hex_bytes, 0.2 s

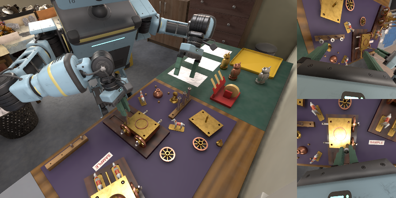R -106 471 416, 23 97 -12, -44 0 -90, 16. L 148 424 585, -26 84 -48, -71 -50 -49, 110. Base. Camera 1399, -2 70 71, 100 3 0

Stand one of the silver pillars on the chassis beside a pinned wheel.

800800800800800800FFB7EC8D48778BD79E848000800800800
